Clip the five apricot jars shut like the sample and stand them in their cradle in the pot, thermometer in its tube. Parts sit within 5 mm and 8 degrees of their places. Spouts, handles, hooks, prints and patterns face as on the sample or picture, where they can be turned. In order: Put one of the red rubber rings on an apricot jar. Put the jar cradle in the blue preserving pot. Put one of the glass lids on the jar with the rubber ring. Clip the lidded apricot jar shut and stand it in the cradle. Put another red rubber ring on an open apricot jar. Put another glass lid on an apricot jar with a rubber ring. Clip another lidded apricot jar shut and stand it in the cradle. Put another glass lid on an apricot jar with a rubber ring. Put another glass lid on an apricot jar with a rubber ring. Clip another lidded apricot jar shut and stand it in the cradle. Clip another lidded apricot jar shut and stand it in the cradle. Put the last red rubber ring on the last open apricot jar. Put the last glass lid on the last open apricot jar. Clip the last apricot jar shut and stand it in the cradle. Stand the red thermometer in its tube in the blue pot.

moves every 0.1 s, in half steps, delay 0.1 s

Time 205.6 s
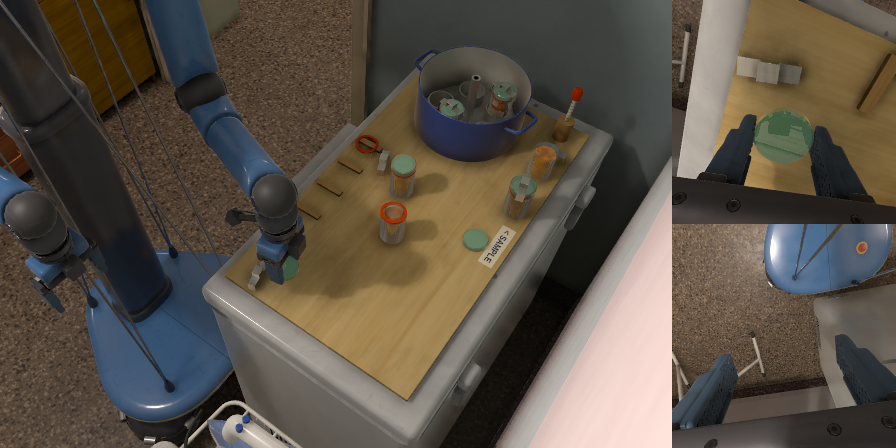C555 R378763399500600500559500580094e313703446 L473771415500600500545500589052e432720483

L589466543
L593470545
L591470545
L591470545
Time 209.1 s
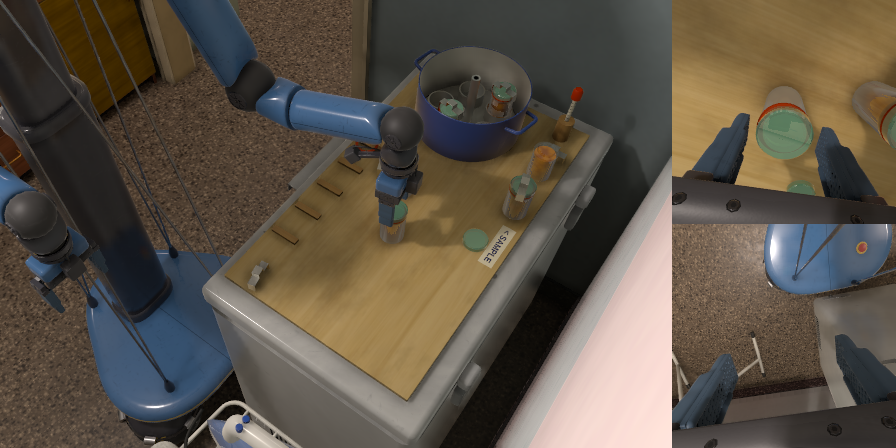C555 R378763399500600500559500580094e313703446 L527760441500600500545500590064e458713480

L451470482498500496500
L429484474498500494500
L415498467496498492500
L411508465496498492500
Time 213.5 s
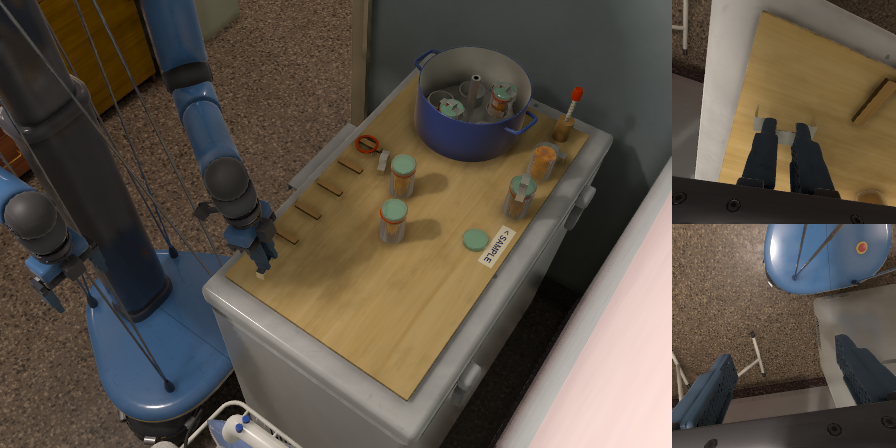C555 R378763399500600500559500580094e313703446 L466768417521597490544500590017e424722497

L585462533
L587462533
L587462533500500498500
L585462533
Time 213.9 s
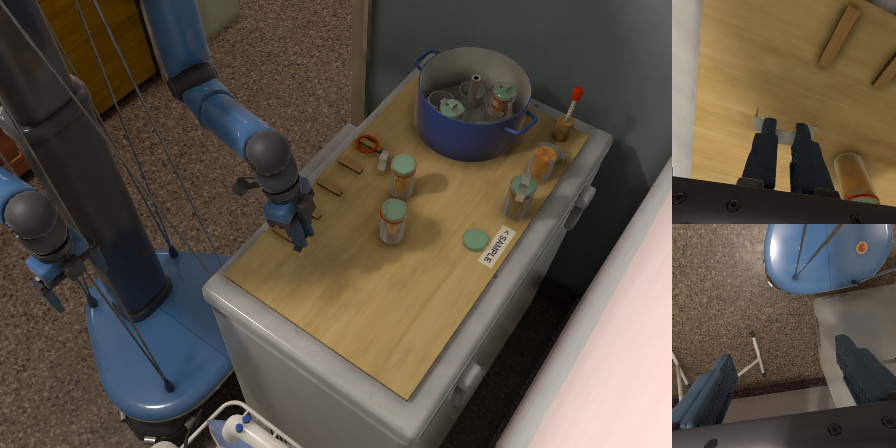C555 R378763399500600500559500580094e313703446 L485759424521597489544500590017e426722494

L585462533
L585464533
L587468533500502500500
L589474535
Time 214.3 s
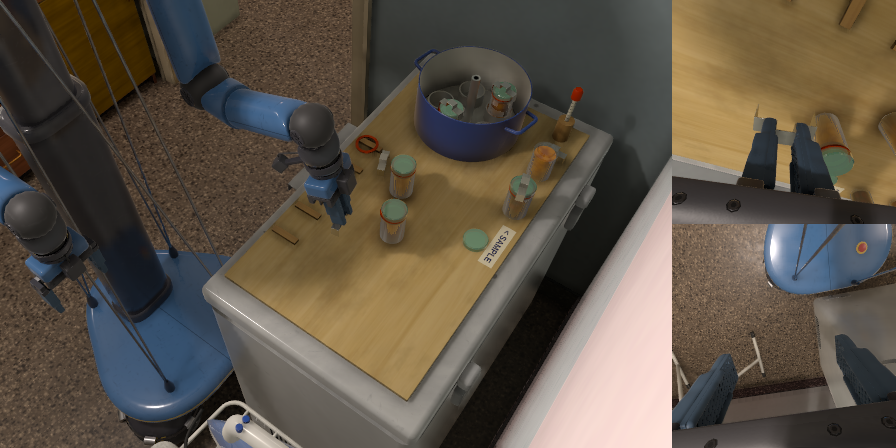C555 R378763399500600500559500580094e313703446 L504751431522597489544500590017e434721489

L589484533
L585496533
L571504528
L549510520
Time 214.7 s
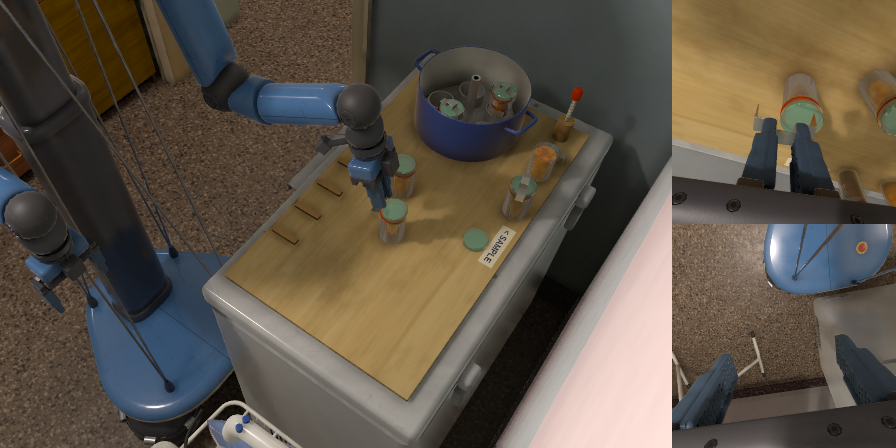C555 R378763399500600500559500580094e313702446 L523749439521597489545501589017e445718485

L528508511
L510504504
hold
hold
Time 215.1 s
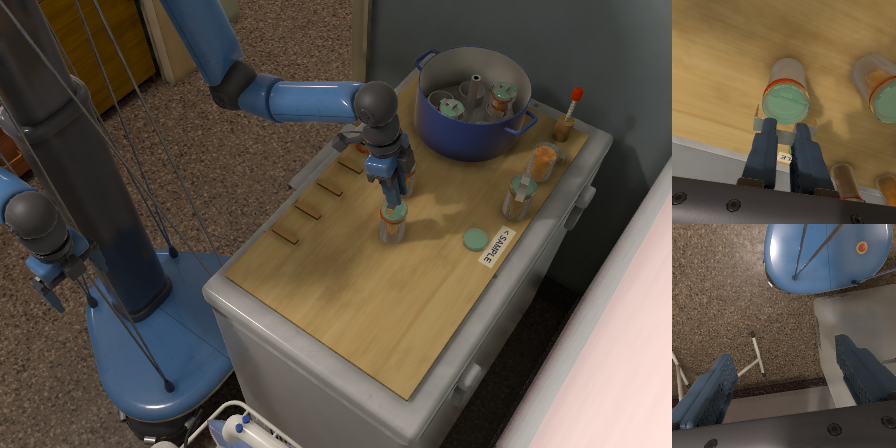C555 R378763399500600500559500580094e313703446 L528750441521597489545500590017e449717485

hold
L500514500
L500526500
L500528500
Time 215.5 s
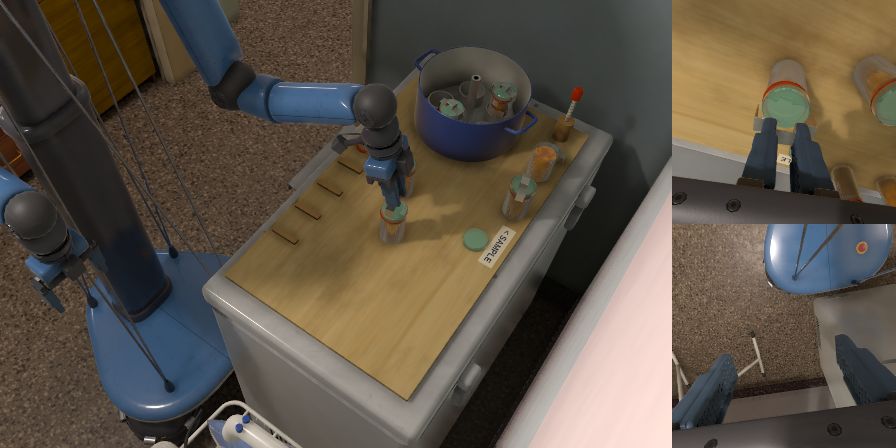C555 R378763399500600500559500580094e313703446 L528753441521597489545500590017e448717485

L498522500
L498518500
L500516500
L502516500
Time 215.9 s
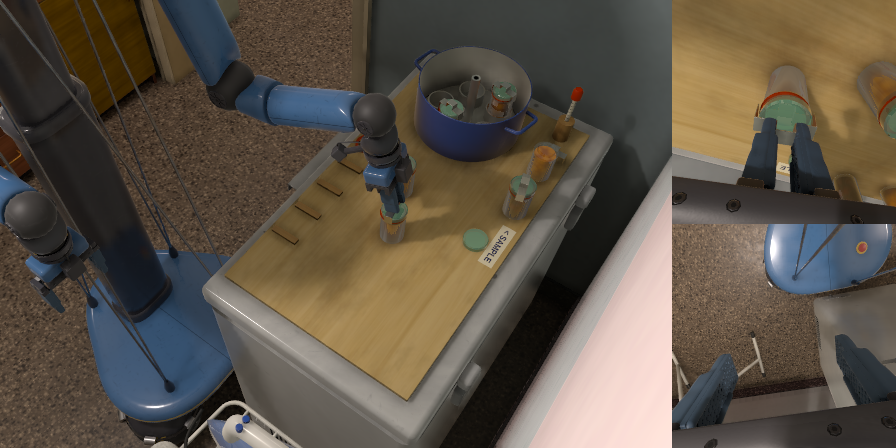C555 R378763399500600500559500580094e313703446 L528757441521597489545500590017e447718486

L502518500
L500524500
L502532500
L502542500
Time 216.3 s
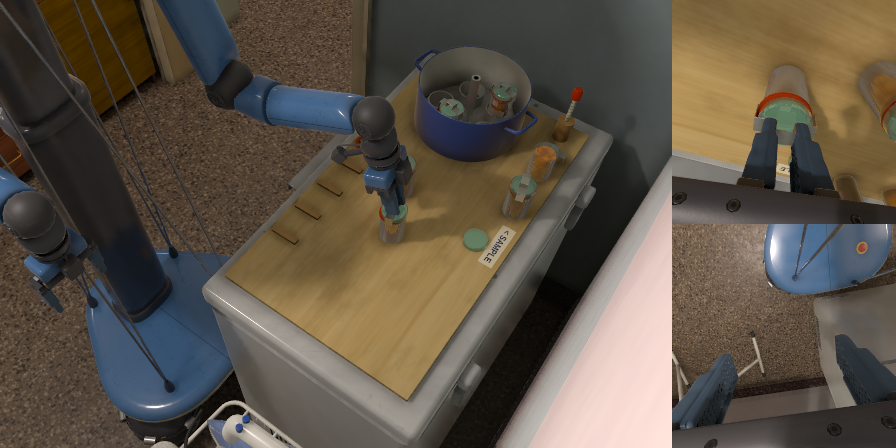C555 R377763399500600500559500580094e313702446 L528759441523597489545500590017e447717486

L502548500502500502500
L502550500
hold
hold
L502546500
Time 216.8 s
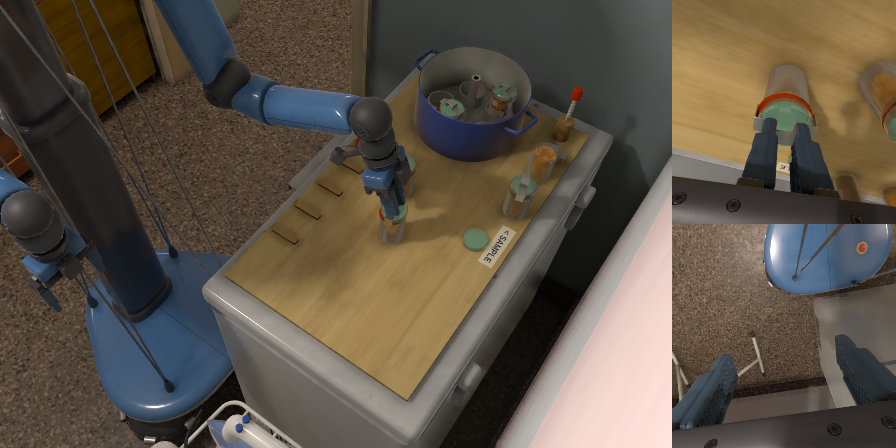C555 R376763399501600500559500580094e313702446 L528759441524596489544499590017e447718486

L502534500
L500518500
L500500500
L498484502
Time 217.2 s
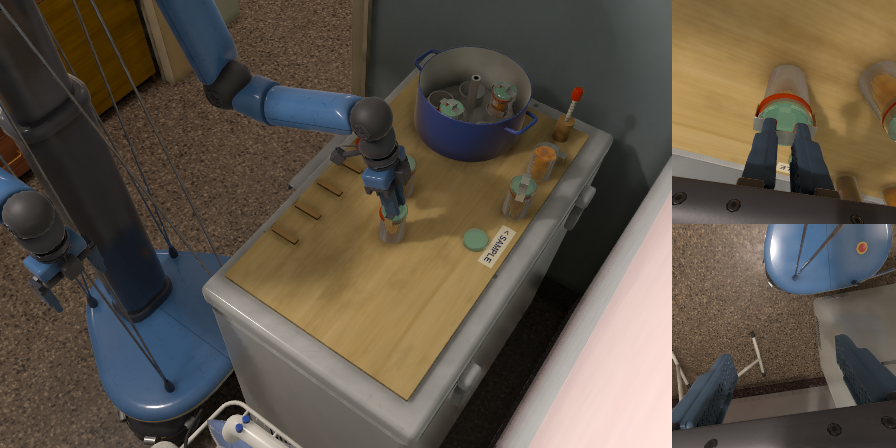C555 R377764399500600500559500580094e313703446 L528759441524596489544500590017e447718486

L498472502
L498466500
L496476500
hold
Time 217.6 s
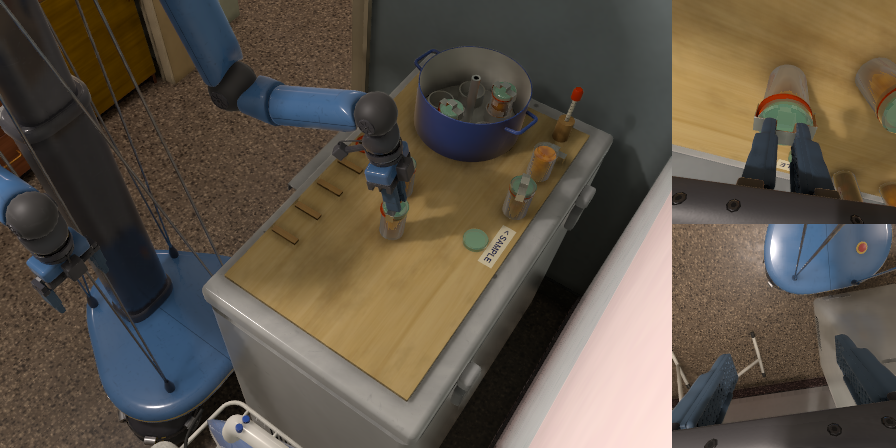C555 R378763398500600500559500580094e313703446 L528755441522597490545500590017e448718485

L500498500
hold
hold
hold
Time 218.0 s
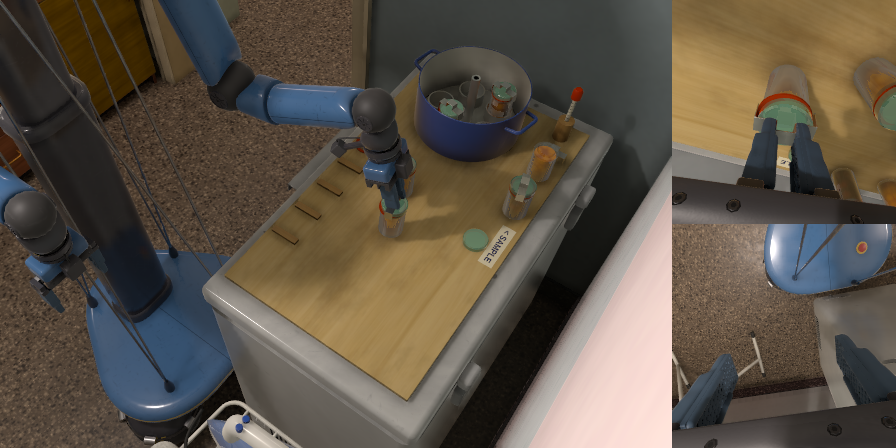C555 R378763399500600500559500580094e313703446 L528754441522597490545500590017e448717485

hold
hold
L502478502
L508456508500498500500
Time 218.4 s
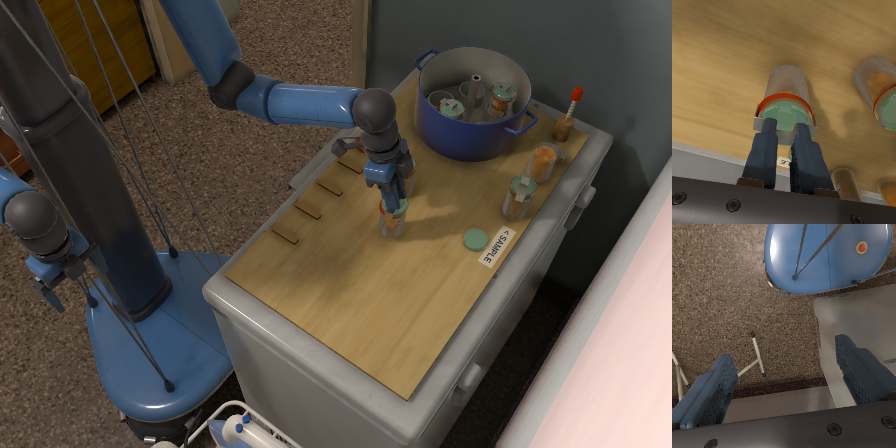C555 R378763399500600500559500580094e313703446 L528754441522597490545500590017e448717485

L521434521500492500500
L533422535500486500500
L544418548500480500500
L552424556500476498500
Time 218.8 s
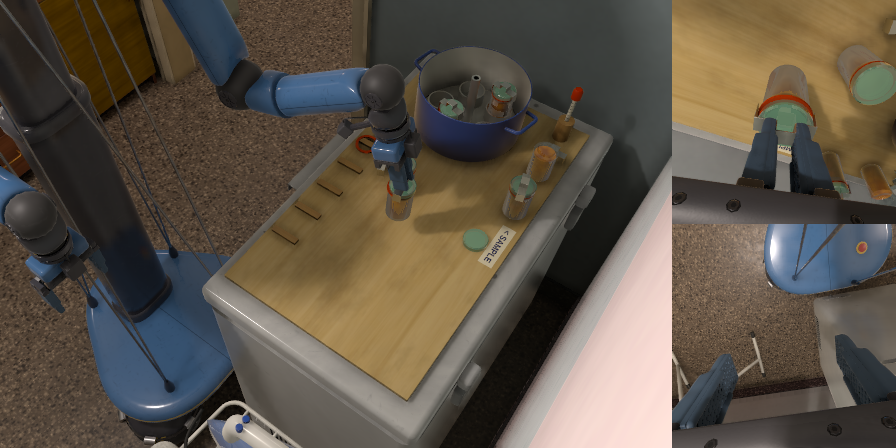C555 R378763399500600500559500580094e313703446 L532741445522597491539500592017e453715484

L562442566500474498500
L568458574500470498500
L567468580500468500500
L567472584500468498500
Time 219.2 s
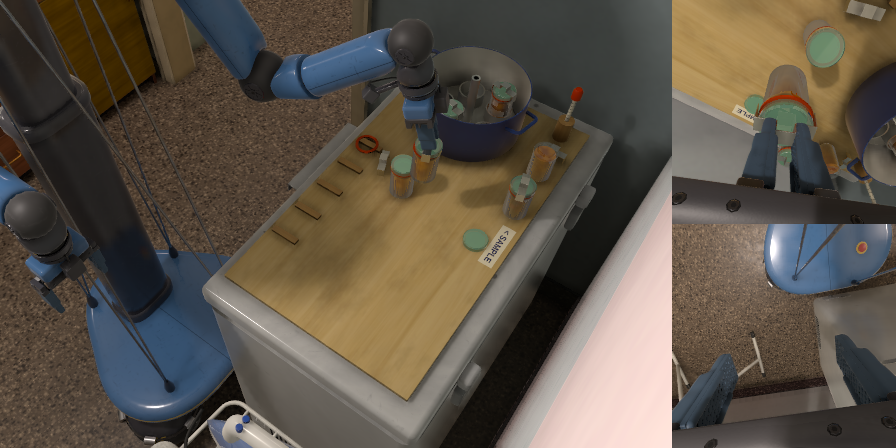C555 R378763399500600500559500580094e313703446 L545728459524597495520500598017e465710485

L563474588500468498500
L559474590500468498500
L555476592500468498500
L551478596500466498500
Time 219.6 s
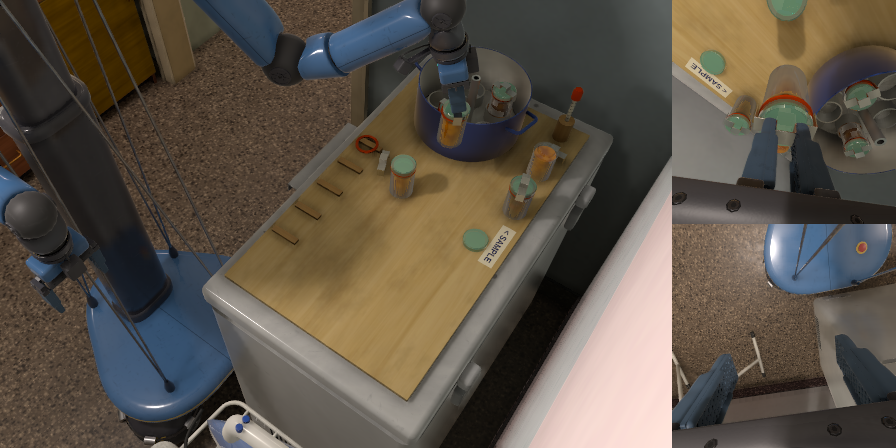C555 R378763399500600500559500580094e313703446 L559723479525597501496500600017e476704490

L545480598500466498500
L543482599502468498500
L539484601502468498500
L533486603500466498500
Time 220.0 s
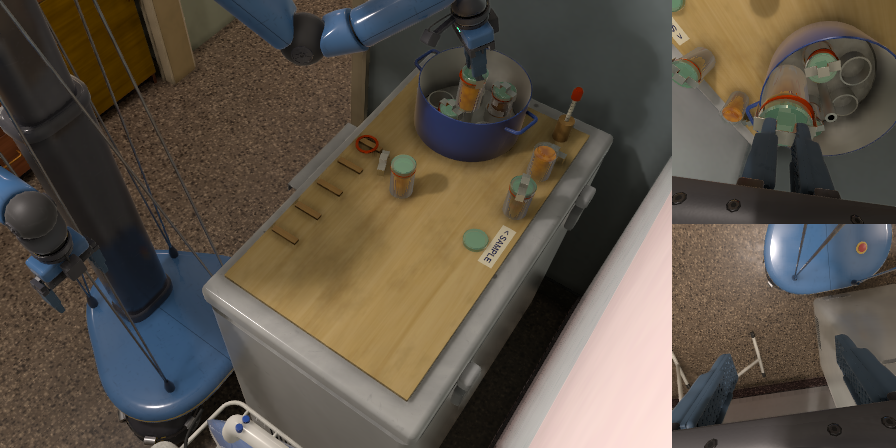C555 R378763399500600500559500580094e313703446 L570719500525597508471500596017e484698498

L531492605500466498500
L527496605502468498500
L523502599502470500500
L519512589500474500500
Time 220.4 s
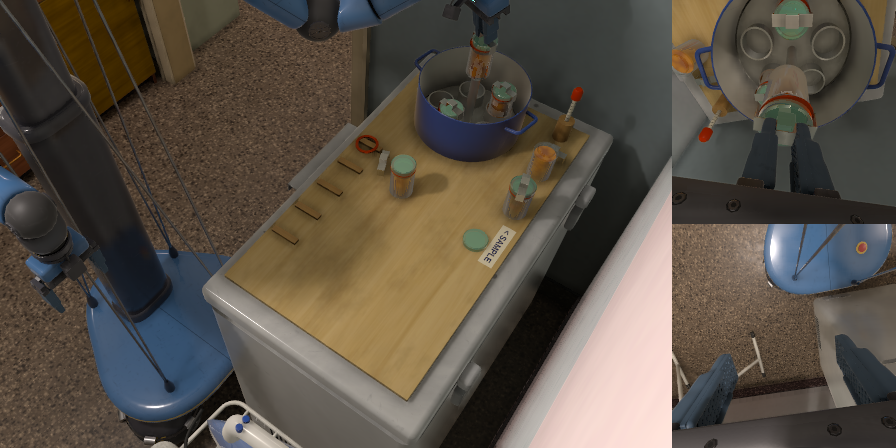C555 R378763399500600500559500580094e313703446 L577718523523596514448500585017e490692507

L514540564500480498500
L507570536500488498500
L503590518502494500500
L502592508
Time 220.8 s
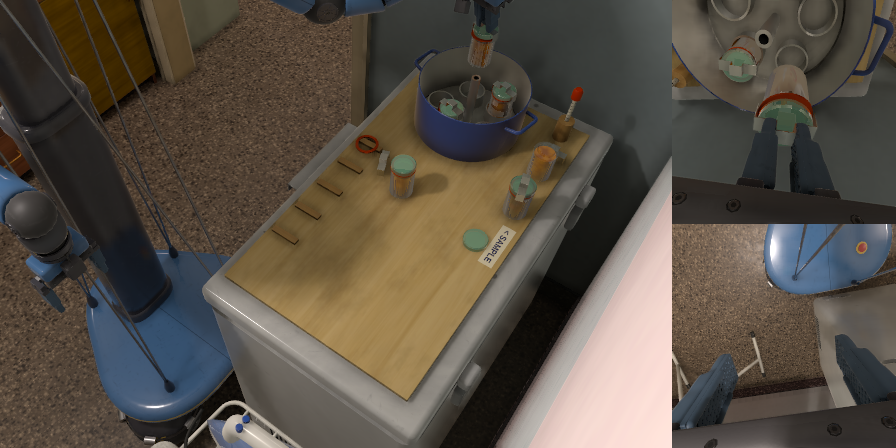C555 R378763399500600500559500580094e313703446 L581727539521596517435500576017e492688513

L498574502500498500500
L498550500
L498524498
hold
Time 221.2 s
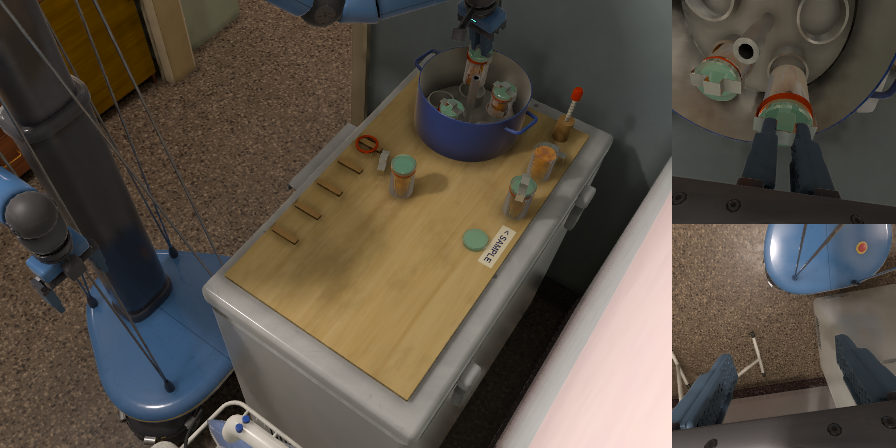C555 R378763399500600500559500580094e313703446 L581743540520596518433500575017e491690513

hold
hold
hold
hold
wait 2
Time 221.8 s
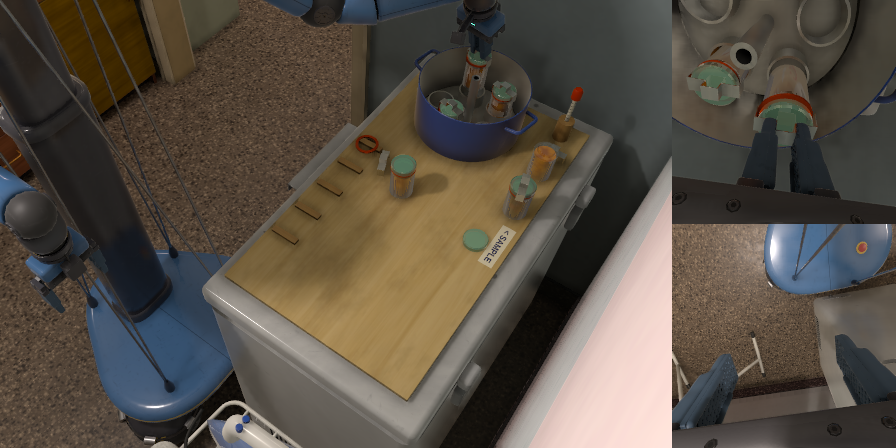C555 R378763399500600500559500580094e313703446 L581744540520596518434500575017e491690513

hold
hold
hold
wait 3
L500510502
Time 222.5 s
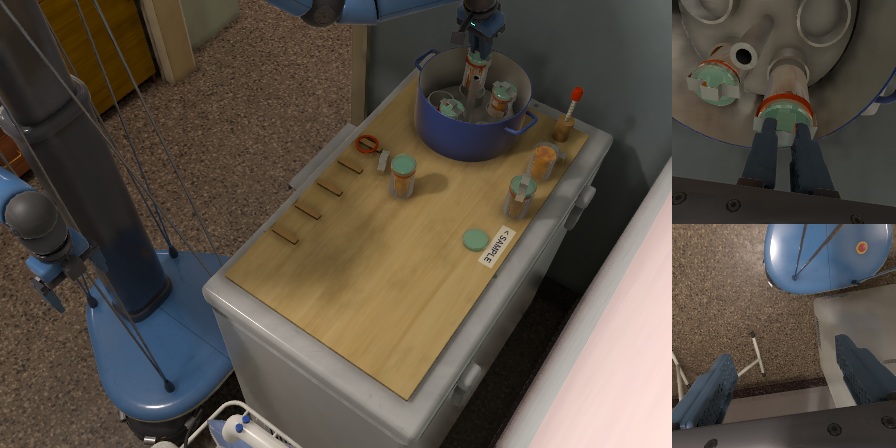C555 R378763399500600500559500580094e313703446 L581744540520596518434500575017e491690513

L500524502
L500530500
L500532500500500498500
L500530500
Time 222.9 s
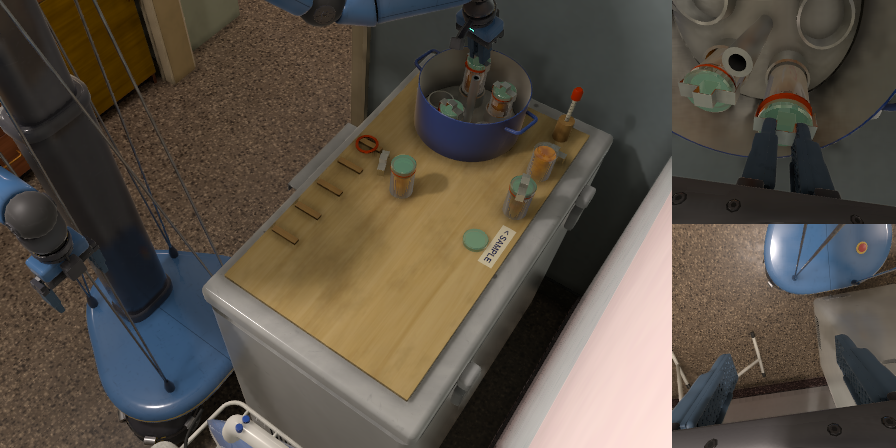C555 R378763399500600500559500580094e313703446 L581749540520596518434500575017e491689513

L498528500
L498520502
L498514502
L500506502
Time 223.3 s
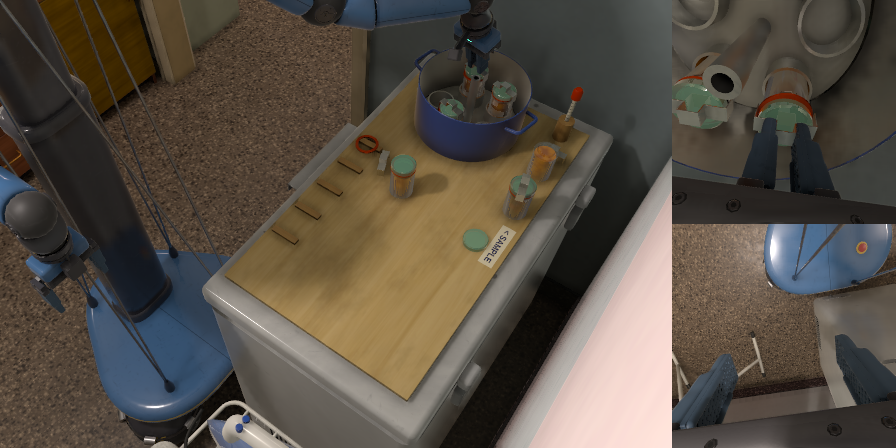C555 R378763399500600500559500580094e313703446 L581756540520596518434500575017e491689514

hold
hold
hold
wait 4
L500500500500500500517
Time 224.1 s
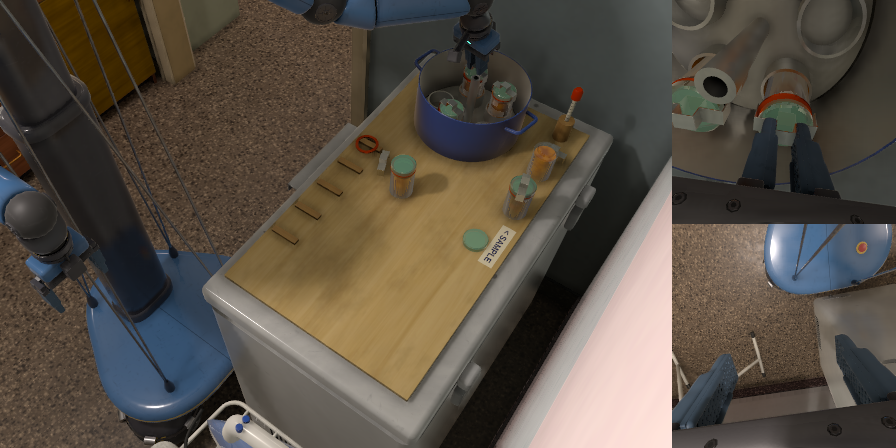C555 R378763399500600500559500580094e313703446 L581757541521596518434500575017e492689514

L500498500
hold
hold
hold
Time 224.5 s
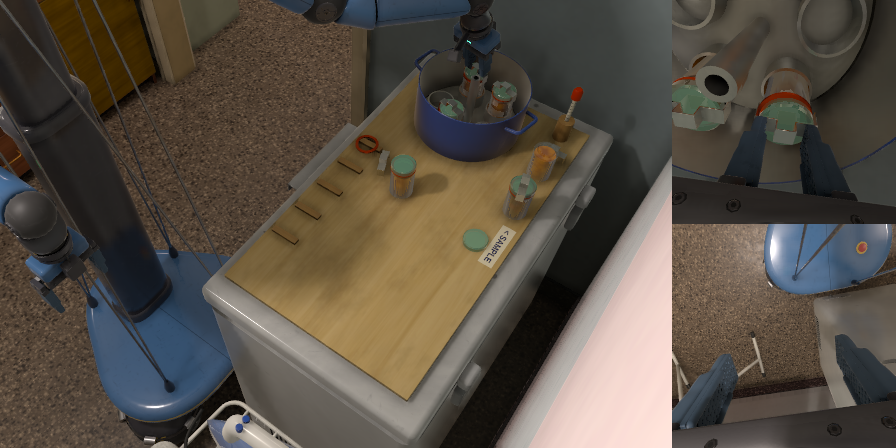C555 R378763399500600500559500580094e313703446 L581757541521596518434500575034e492689514

hold
hold
hold
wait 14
L498480498500502500500
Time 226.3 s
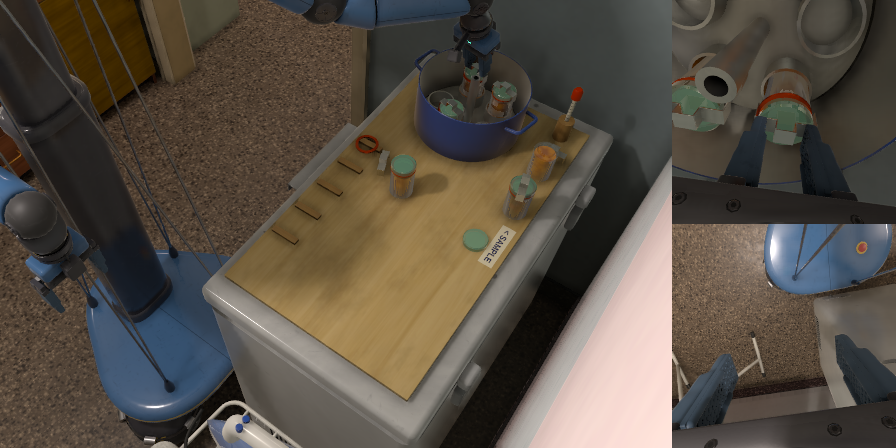C555 R378763399500600500559500580094e313703446 L581757541521596518434500575034e492689514

L492458494500504500500
L479442477500512500500
L459436461500520502500
L440456444500530502500
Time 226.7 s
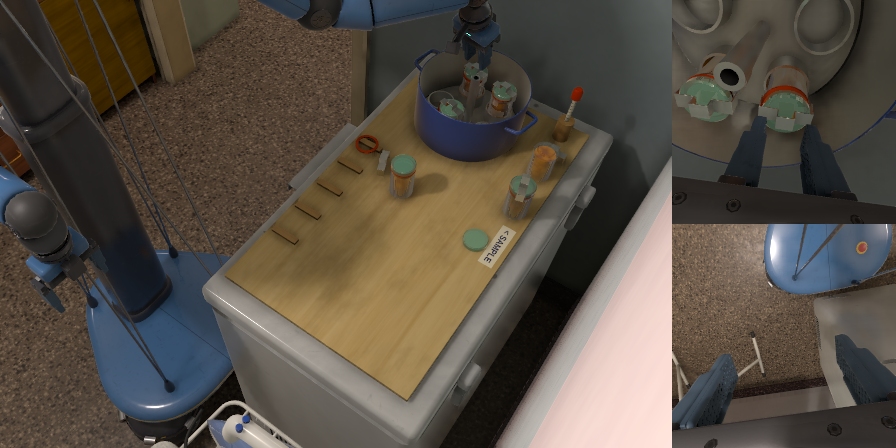C555 R378763399500600500559500580094e313703446 L579749538521596517437500578034e488693512

L426484430500538502500
L421506423500540502500
L421514423498542502500
L419516423498542502500
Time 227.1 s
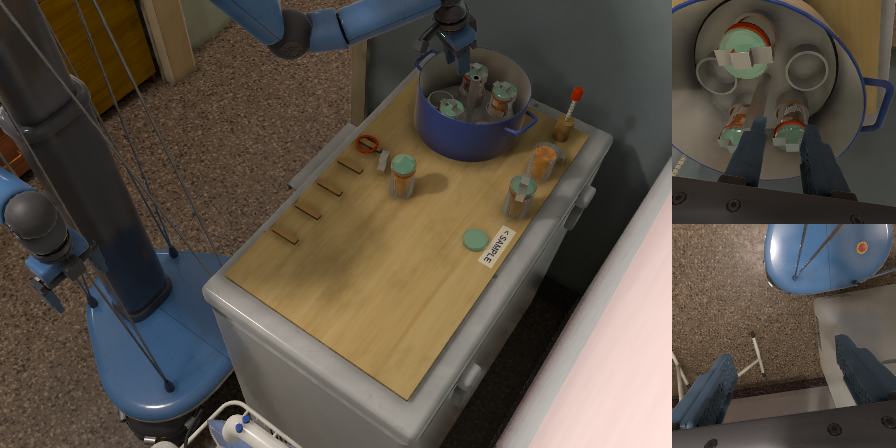C555 R378763399500600500559500580094e313703446 L564743524524596511459500591034e473706507

L419518423500542502500
L420524425500540502500
L422532425500540502500
L428546434500536502500
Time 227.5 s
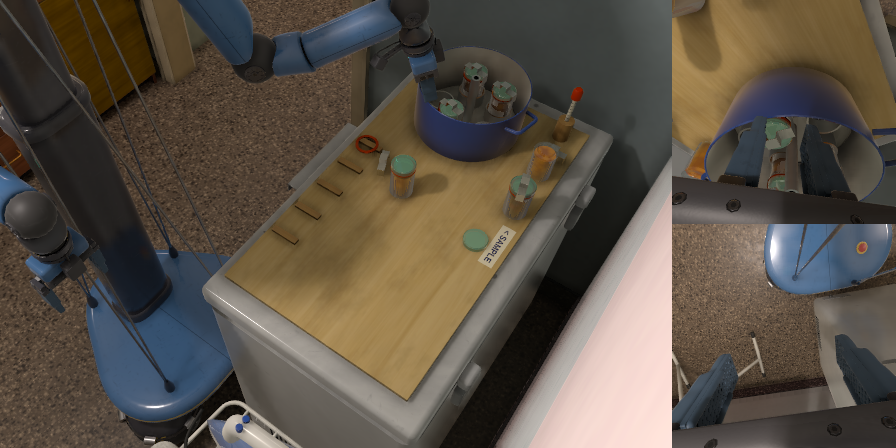C555 R378763399500600500559500580094e313703446 L547747508526597503489500599034e456716501

L436562440498532502500
L442568444498530502500
L446566450500528502500
L459550463500522502500
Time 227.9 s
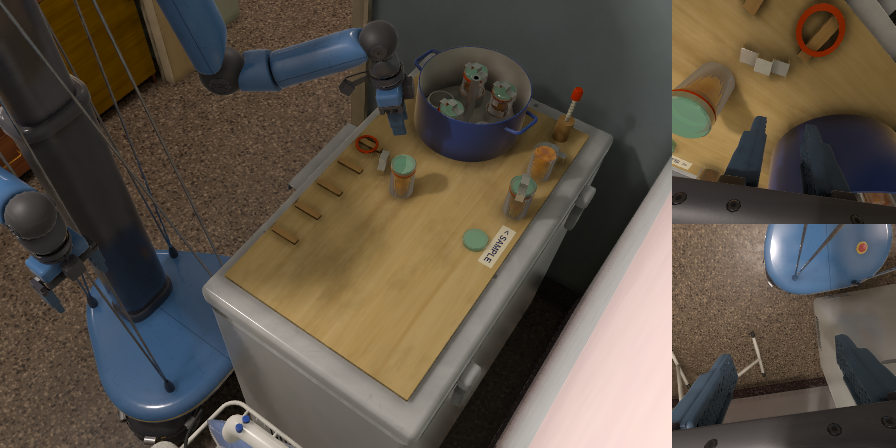C555 R378763399500600500559500580094e313703446 L532760494525597496515500599034e440720499

L473534475500514500500
L486516488500506500500
hold
L500500500
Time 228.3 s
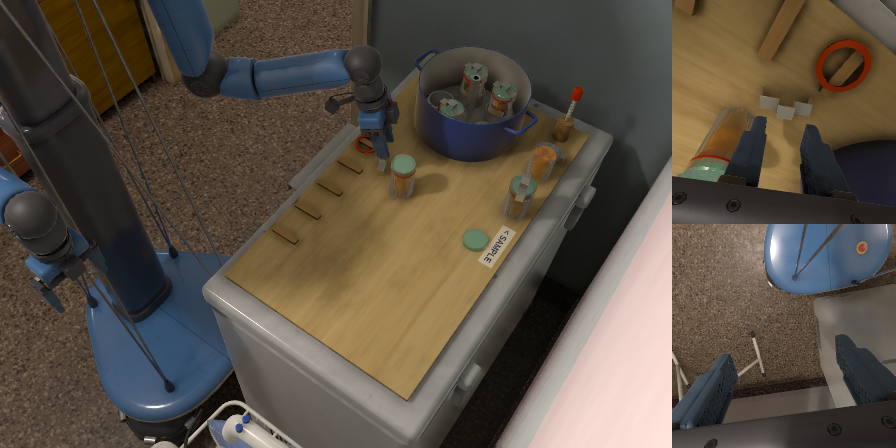C555 R378763399500600500559500580094e313703446 L525768488524597494526499596034e433722498

hold
L500502500
L500514500
L500526500500502500500
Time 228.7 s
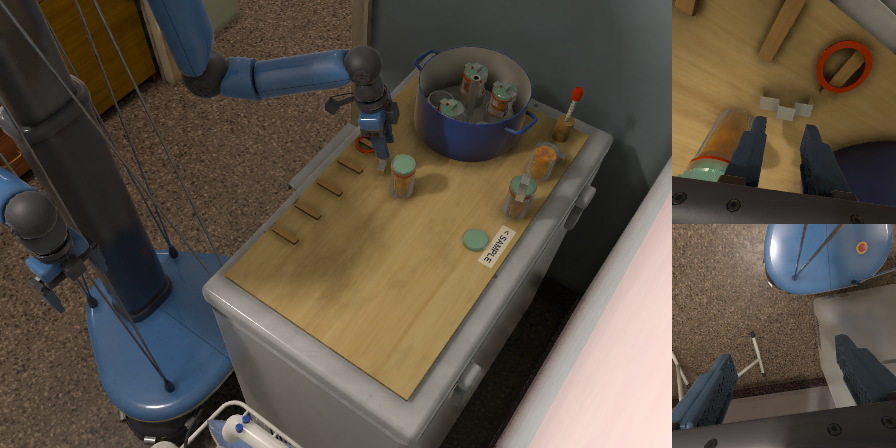C555 R378763399500600500559500580094e313703446 L525768488524597494526500596034e433722498

L500532500
L500530502
L500524502
L500518500
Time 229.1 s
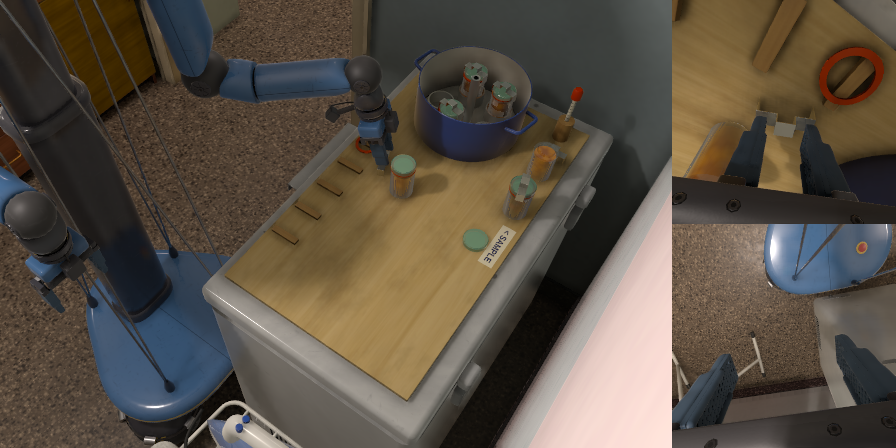C555 R378763399500600500559500580094e313703446 L526775488523597494527500596034e432722499

hold
L498502500
hold
hold
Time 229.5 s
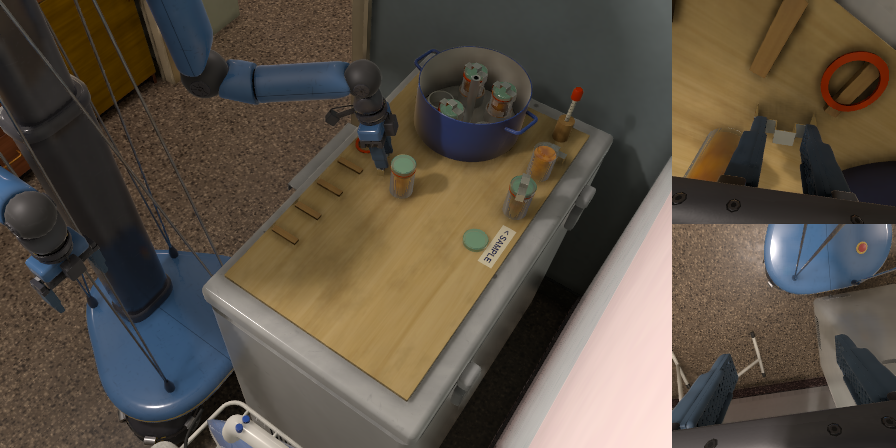C555 R378763399500600500559500580094e313703446 L525777488523597494527500596034e432722499

L500498500500500500466
hold
hold
hold
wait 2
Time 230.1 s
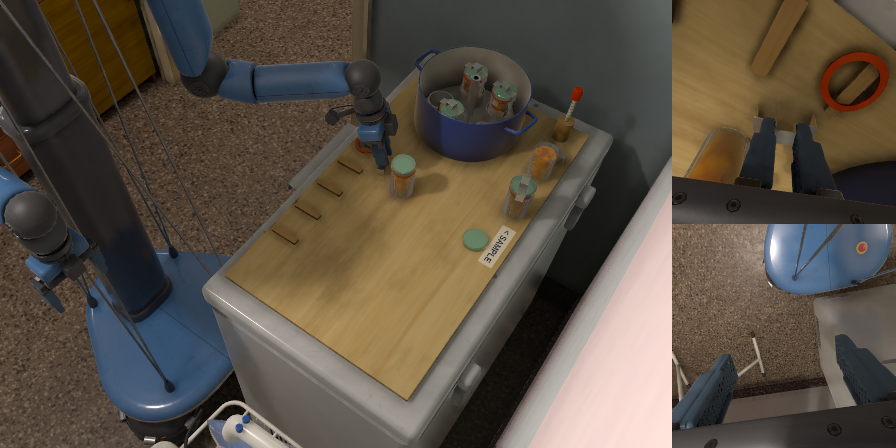C555 R378763399500600500559500580094e313703446 L525777488523597494527500596018e432722499

L500498500
L502484500
L502466500
L500444498
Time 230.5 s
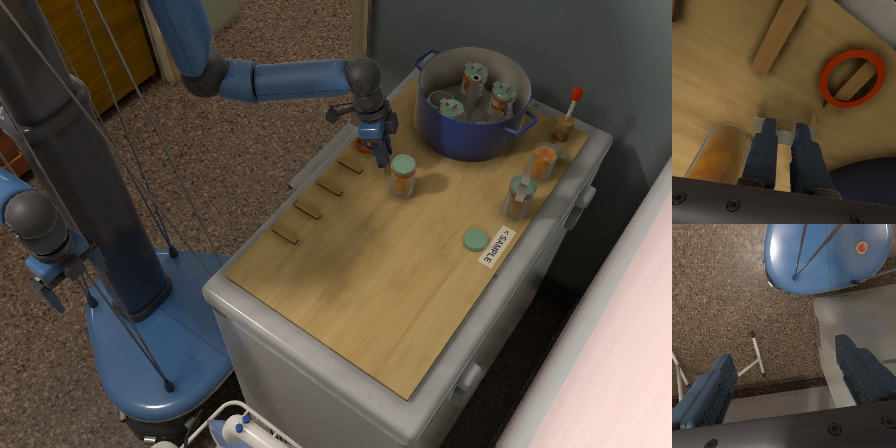C555 R378763399500600500559500580094e313703446 L526774488524597494527500596017e432722499

L502424496
L504412492
L506412486
L513430474
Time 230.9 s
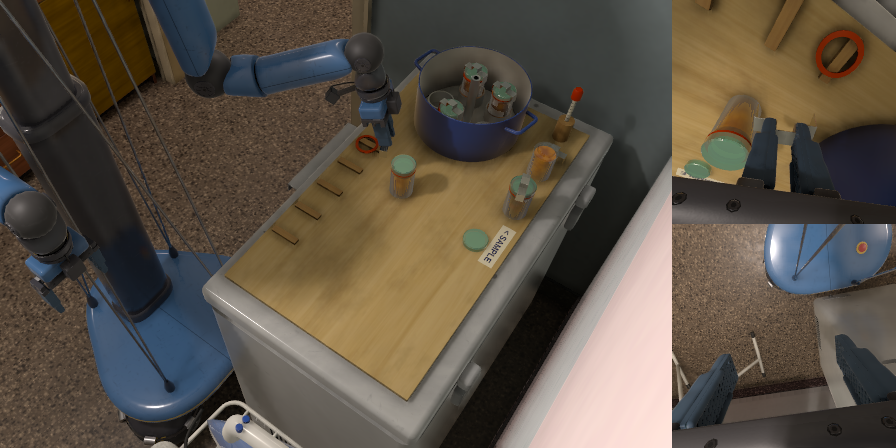C555 R378763399500600500559500580094e313703446 L526757487524597494527499596017e434721498

L519452461
L528478445498502500500
L534496435
L528506447500502500500
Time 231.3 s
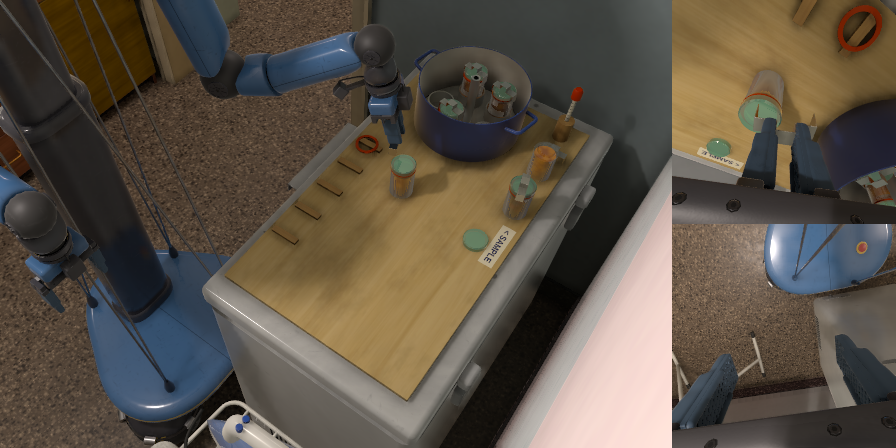C555 R378763399500600500559500580094e313703446 L531749477523597493528500596017e442720496

L517510465
L507508482
L502502496
hold
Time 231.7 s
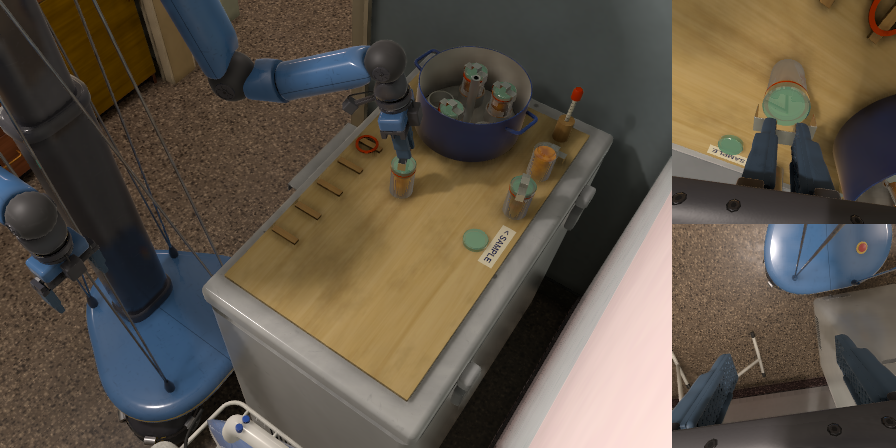C555 R378763399500600500559500580094e313703446 L534751470523597493528500596017e447719493

hold
L500512500
L500526500
L500528500
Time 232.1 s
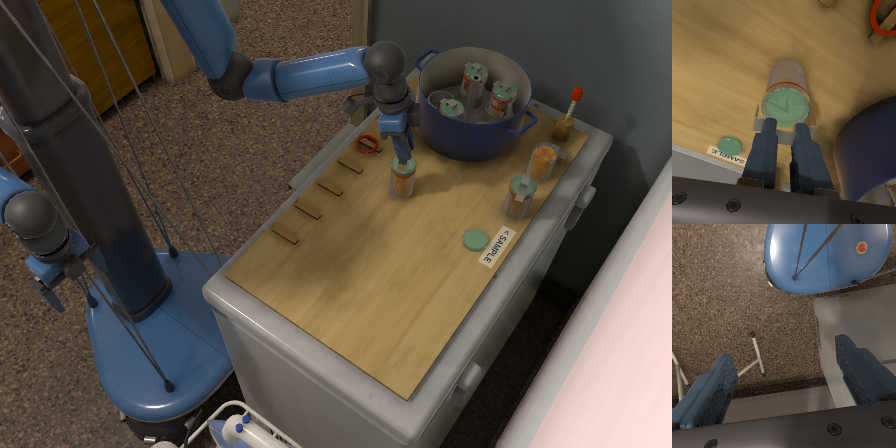C555 R378763399500600500559500580094e313703446 L534753471523597493528500596017e447719493

L500522502
L498518502
L498518500
L500518500
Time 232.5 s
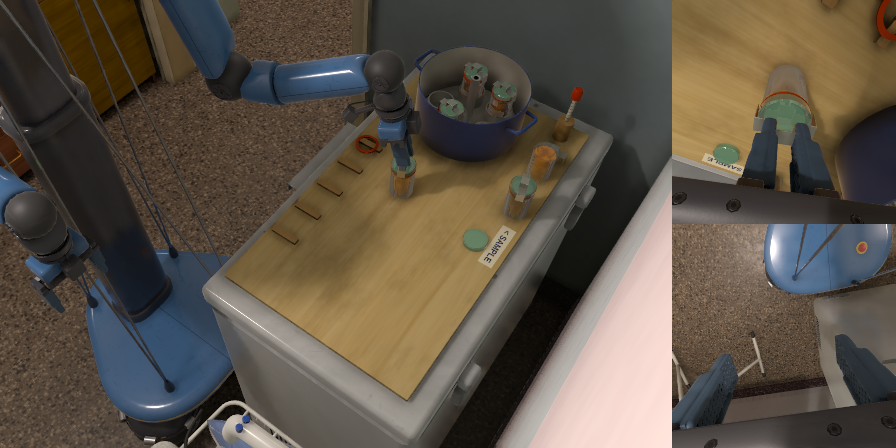C555 R378763399500600500559500580094e313703446 L534758471523597493528500596017e445719494

L502518500
L502526500
L502536500
L502544500
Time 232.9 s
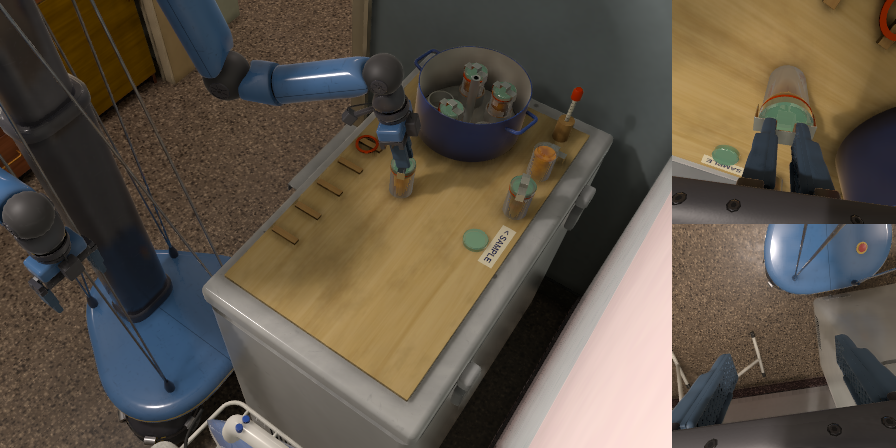C555 R377763399500600500559500580094e313702446 L534758471525597493528500596017e445719494

L504552500
hold
hold
hold
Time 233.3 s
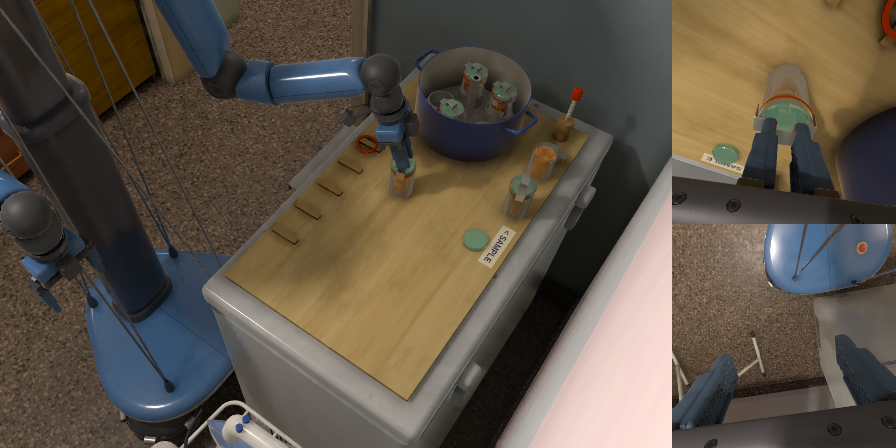C555 R376764399501600500559500580094e313702446 L534759471526596493528500596017e445719494

L502548500
L502536500
L500520500
L500502500
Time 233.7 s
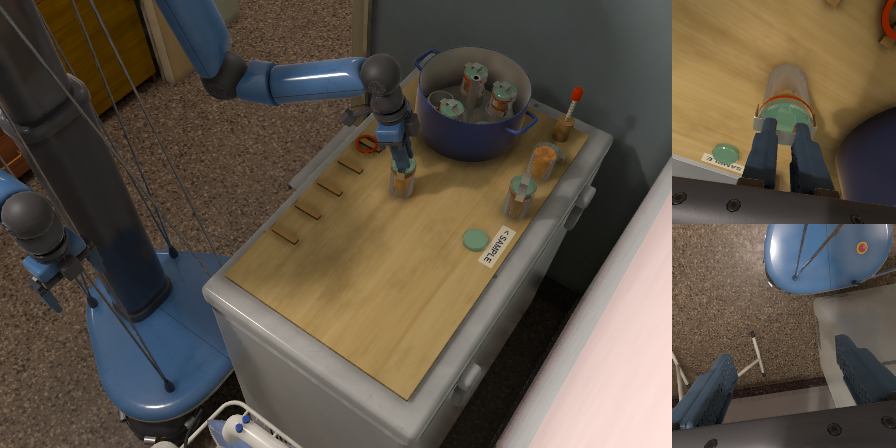C555 R377764399500600500559500580094e313703446 L534759471526596493528500596017e445719494

L498486500
L498474500
L498466500
L496476500
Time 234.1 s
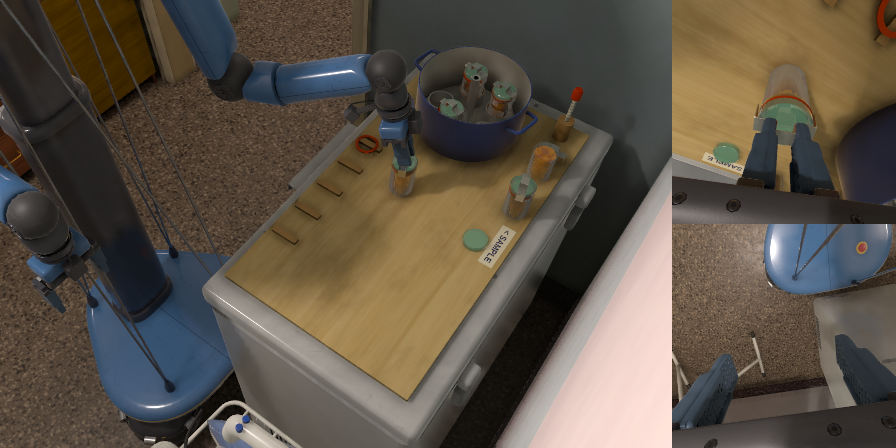C555 R378763399500600500559500580094e313703446 L535756471523597493529500596017e446719494

L498488500
L500496500
hold
hold
